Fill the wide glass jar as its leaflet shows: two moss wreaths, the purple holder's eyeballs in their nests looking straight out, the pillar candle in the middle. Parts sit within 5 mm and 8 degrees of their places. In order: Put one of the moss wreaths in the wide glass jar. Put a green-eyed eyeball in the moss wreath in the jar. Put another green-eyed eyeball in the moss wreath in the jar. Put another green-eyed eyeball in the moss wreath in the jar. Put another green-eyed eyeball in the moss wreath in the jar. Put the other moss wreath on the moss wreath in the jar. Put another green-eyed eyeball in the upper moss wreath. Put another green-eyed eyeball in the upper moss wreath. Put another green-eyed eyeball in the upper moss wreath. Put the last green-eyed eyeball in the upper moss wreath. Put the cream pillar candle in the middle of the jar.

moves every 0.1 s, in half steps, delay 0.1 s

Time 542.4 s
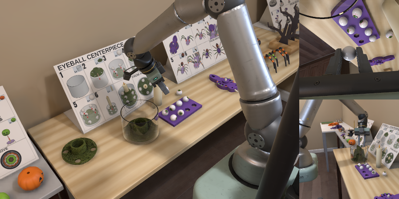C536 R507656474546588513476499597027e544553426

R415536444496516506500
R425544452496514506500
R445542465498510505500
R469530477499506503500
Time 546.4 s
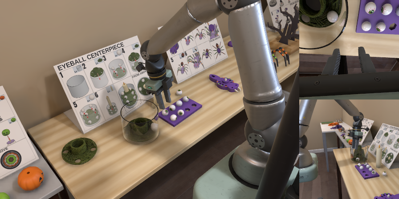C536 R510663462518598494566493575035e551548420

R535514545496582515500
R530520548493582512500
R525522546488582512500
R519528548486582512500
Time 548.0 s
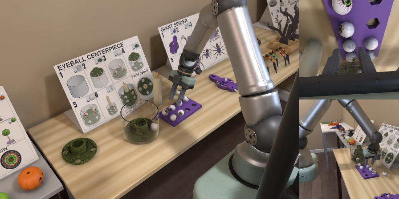C536 R520684493468591472566500425035e554564451

R496512497
R493518495
R492522493
R492524493
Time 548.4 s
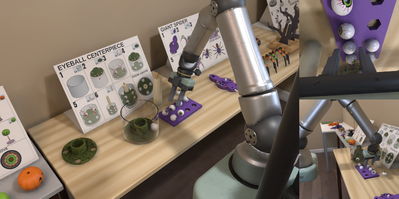C536 R519686493468591472566500425035e553565452

R492520493
R495514494
R498510496
hold
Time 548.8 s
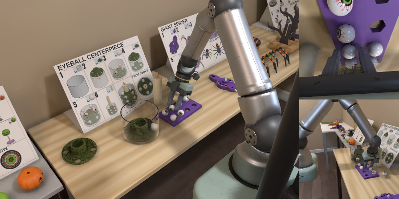C536 R517690491468591472566500425035e552566453

hold
R500500500500500500465
hold
hold
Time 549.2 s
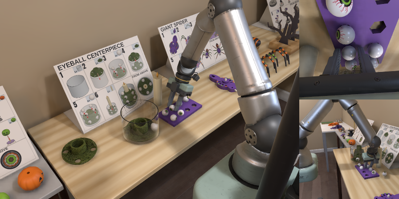C536 R517691491468591472566500425027e552567454

hold
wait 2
R500492500501504497500
R500486500501508497500
R500480500502522495500
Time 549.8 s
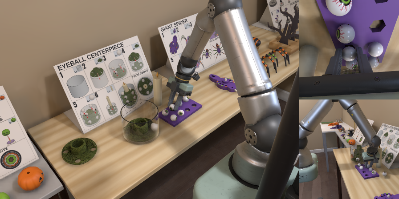C536 R517690491469591473564500424027e552566453

R500478500502538490500
R498482501503556488500
R498494501505570487500
R500506500506570490500
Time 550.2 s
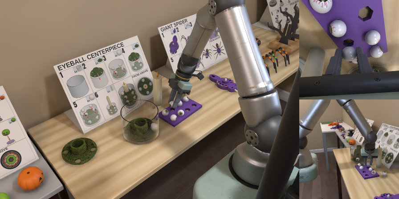C536 R517686491468594486535497406027e551561446

R502516499506560495500
R501522502504540498500
R501524502502520499500
R500518500
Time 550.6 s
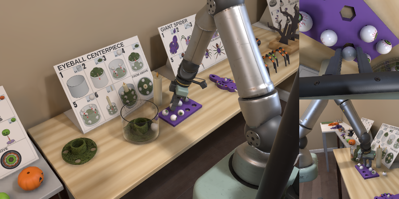C536 R517690491469595501497500400027e549559442

R500510500500502500510
R500504500500500500508
hold
hold
hold
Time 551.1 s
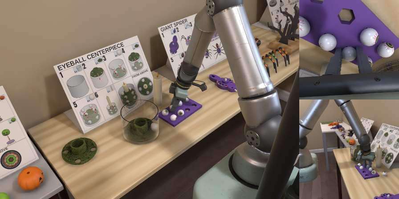C536 R518692491469595502495500400027e548560443

hold
hold
hold
R500496500499494503500
R500492500500486504500
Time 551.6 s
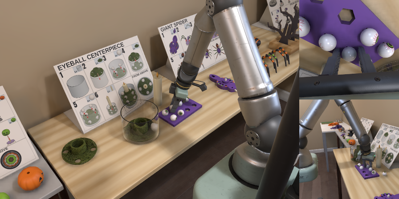C536 R517692491469595501496500400035e548560443

R500492500501478506500
R498494501499474507500
R498500501498480505500
R500504500499490503500
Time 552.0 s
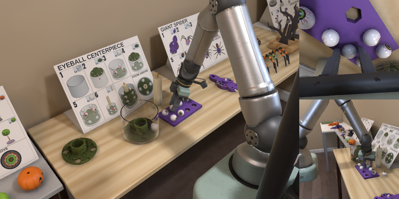C536 R517690492465594496512500401035e551560445

R499504498501496502500
hold
hold
R500500500500500500465
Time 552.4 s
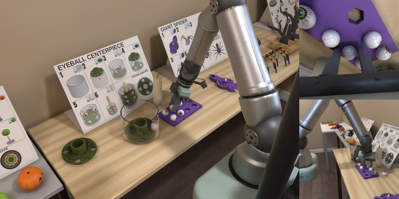C536 R517691491464593495515500401035e552561446

hold
hold
hold
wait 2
R500490500
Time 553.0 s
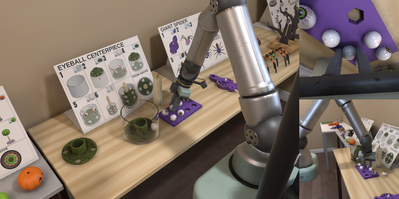C536 R517691491464593495515500401027e552561446

R500478500
R499454498
R495430494498500501500
R483410484499500503500
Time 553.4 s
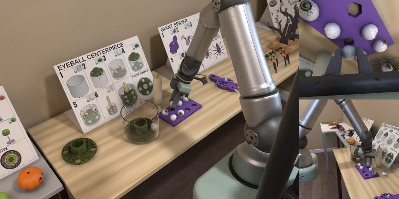C536 R517683491464593495515500401027e552558442

R471404477499500503500
R456410464499500503500
R443420452499500503500
R432438442500500504500
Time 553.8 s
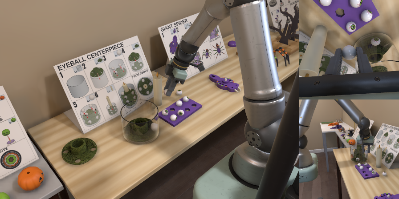C536 R509663484462592494515500401027e556549427

R422458436498500505500
R416484432
R416506432500498504500
R423530438500498504500
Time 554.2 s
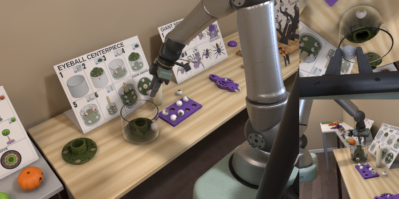C536 R492656470460591494515500401027e556546416

R436544447500500504500
R455544462
R473532477499500503500
R489516492
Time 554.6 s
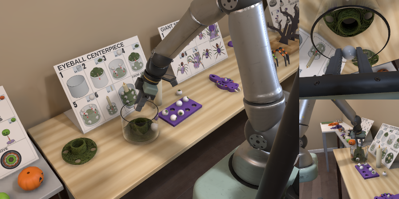C536 R480665460458590494516500401027e550548417

hold
R502500499
R500500500
R498502501
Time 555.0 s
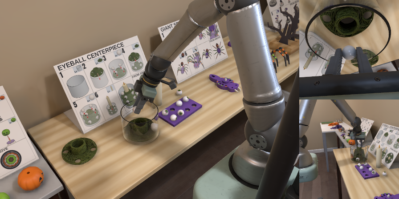C536 R479666459457590493516500401027e549548418

R493510499
R486522498
R477538498500502500500
R469552495
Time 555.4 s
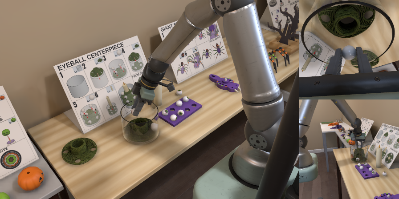C536 R477670459457590493515500401027e547549420

R467560496
R470560497
R479552499
R488542497
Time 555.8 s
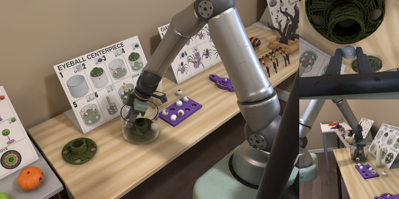C536 R470682458457590493515500401027e538556428

R495532498
R498522501
R500514500
R500510500500500500510
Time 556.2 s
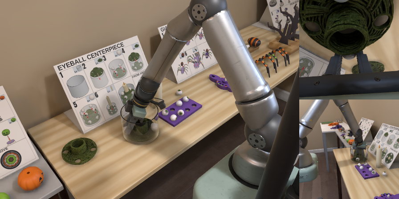C536 R469689458457590494515500401027e535560433

R500504500500500500508
R500502500
hold
hold
hold
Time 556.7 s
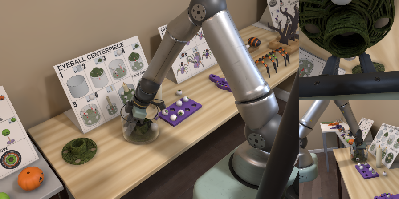C536 R469689458457590494515500401035e535561434

hold
R502496499
R502486499
R507466501
R517448503
R530424501
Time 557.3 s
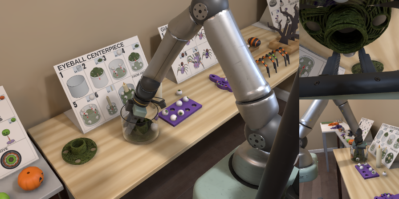C536 R470686458457590494515500401035e537558431

R545410500499498498500
R564412493496490497500
R579422488494478496500
R595440494489458496500
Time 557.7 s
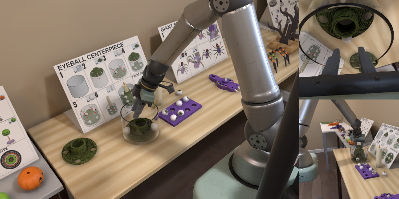C536 R479668458458590492518499402035e548549419

R606458504483440497500
R610478524479430502500
R611494539475426508500
R602514555472428516500
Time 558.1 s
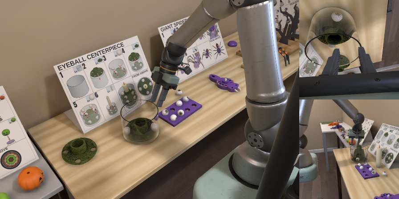C536 R502658459467588467555489417035e556547420

R592532564470430521500
R575552572466434526500
R558568577466440530500
R537580575469452528500
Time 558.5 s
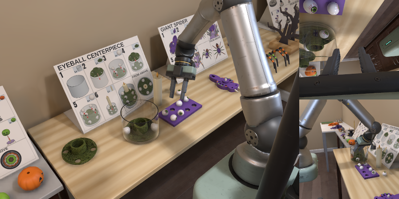C536 R521664472481573435590487459035e553560446

R521582565475464526500
R507566546486480516500
R501544529495492507500
R497522512
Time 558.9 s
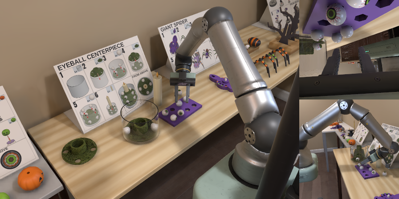C536 R527680486490557418599499487035e551585470

hold
hold
hold
R499500498514500497500
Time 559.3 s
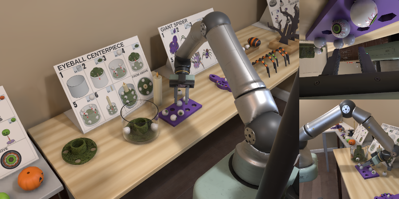C536 R527682488490556418599500488035e551589472

R499500494531500496500
R498500487550500493500
R499504489564500491500
R500504491556500492500
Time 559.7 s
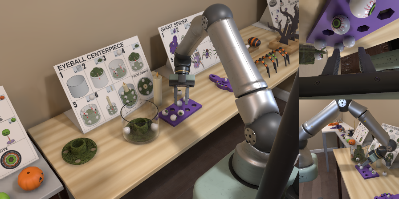C536 R526683487492573432599500488035e550578464

R500504496540500496500
R500504500521500498500
hold
hold
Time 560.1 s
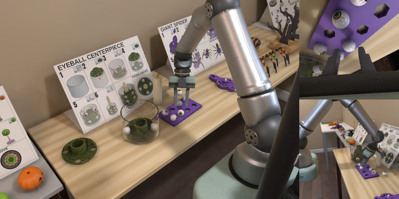C536 R526684485495591458599500488035e549565450

R501506497
R499512494
R498518492
R499524489
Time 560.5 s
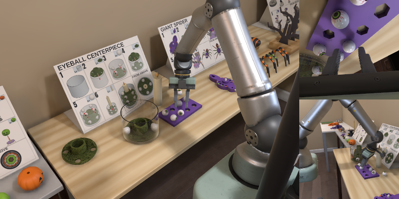C536 R526685485495591458599500488035e549565451

R499524489
R498520492
R499514494
R500510496
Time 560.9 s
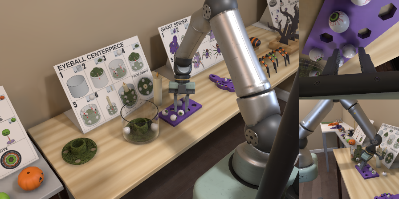C536 R526690483495591458599500488035e548567452

hold
hold
R500500500500500500465
hold
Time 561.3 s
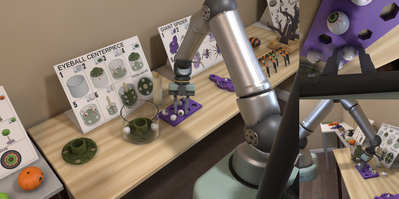C536 R526691482495591458599500488035e548567453

hold
hold
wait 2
R500496500508500498500
R500494500521500497500
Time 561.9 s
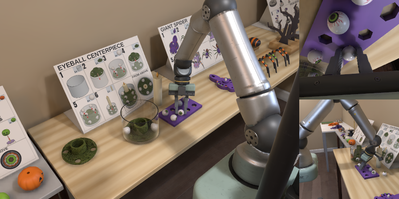C536 R526691482495591458599500488027e548567453

R500494500539500494500
R499496503555500493500
R499500503555500493500
R501506502542500495500
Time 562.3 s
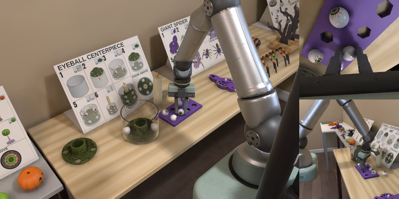C536 R526690482498599484599500488027e547559441

R500508500523500498500
R500506500510500497510
R500504500502500499508
R500502500500500500500
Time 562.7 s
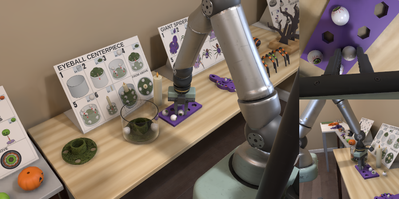C536 R526691482501600505599500488037e543556434

hold
hold
hold
hold
R499496498489500501500
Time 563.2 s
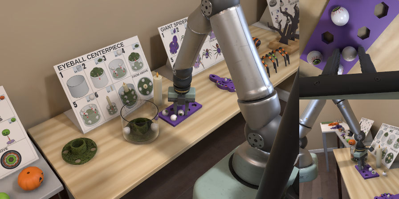C536 R526692482501600505599500488035e543557434

R499492498475500503500
R502492499456502506500
R502492499437502508500
R500496500436502509500
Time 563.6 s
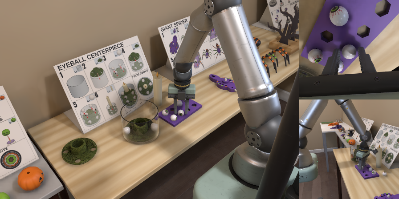C536 R526690482498598481599500487035e546559440

R500502500444502509500
R499506498465502506500
R499508498484502503465
hold
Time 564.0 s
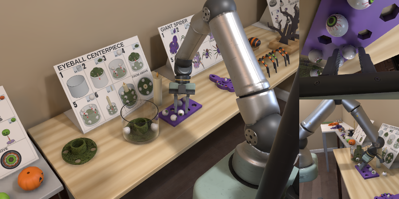C536 R526691482493586449599500486035e549570456

hold
hold
R500500500499500498500
hold
R500500500500500500500
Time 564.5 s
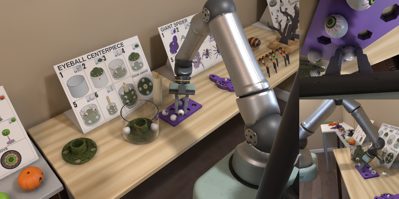C536 R526691482492585448599500485027e549571457

hold
hold
R500492500
R500478500
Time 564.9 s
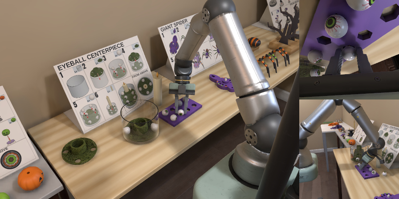C536 R526691482492585448599500485027e549571457

R498454501500498500500
R493430499502496499500
R480410490504492500500
R466404481504490500500
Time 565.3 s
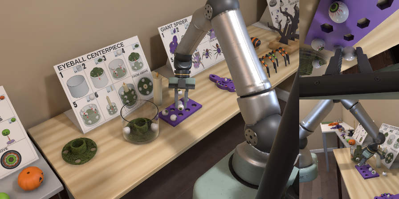C536 R525681482493586449599500487027e550566452

R450410471504488500500
R435420463504488500500
R422438454504486500500
R413458449503486501500
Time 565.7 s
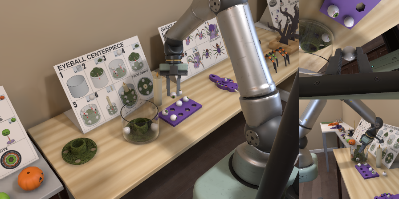C536 R515661476497588452600500495027e550557439

R407484446503488501500
R407506443504488500500
R415530448504488500500
R426546458504490500500
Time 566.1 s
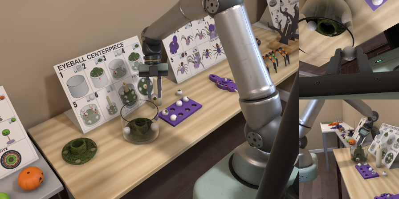C536 R495657464502589455600500506027e544556433

R447544470503492501500
R472532483503494501500
R488516493
hold
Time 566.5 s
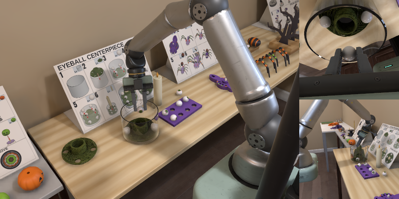C536 R483665457505590457599500512027e536560434

hold
hold
R502510495
R502524486
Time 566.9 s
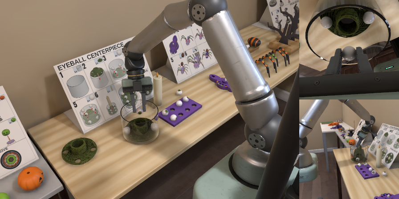C536 R483666456505590457599500512027e535560434

R503540474
R504554467
R504560467
R504558471
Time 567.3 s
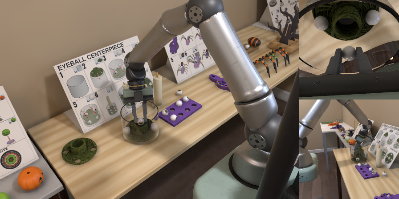C536 R484676450505590457599500513027e533562434

R504552480
R503542488
R501532493502498499500
R501524497
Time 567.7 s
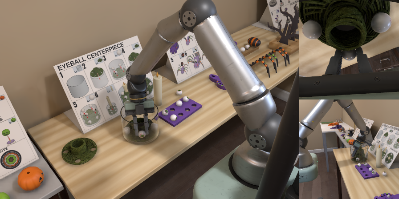C536 R484687446506590457599500513027e530565436

R500516500500500500500
R500508500500500500510
R500504500500500500508
R500504500
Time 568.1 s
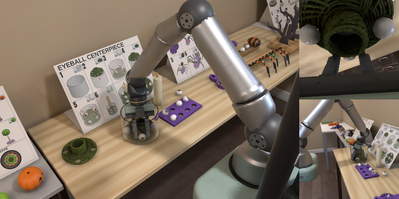C536 R484689446506590458599500513037e528567437

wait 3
R501498502
R501488502
R500468509
R499448516
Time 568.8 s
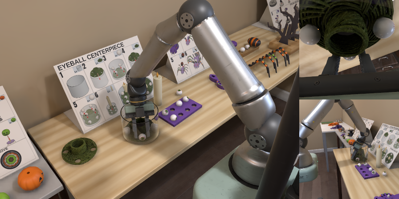C536 R484689446506590457599500513035e528567437

R501426524
R507410528
R531412523501494502500
R558420518504486505500
